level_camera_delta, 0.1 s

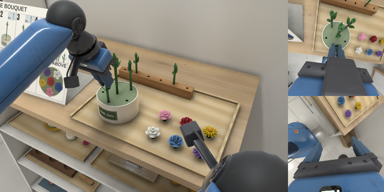R 110 391 215, 6 88 48, 79 -34 51, 94. L -107 381 545, 21 91 37, 88 -1 -48, 9. Base. Camera 1375, 0 62 78, 100 1 0

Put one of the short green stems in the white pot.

R500500500 L500509499500500500492 B500500500
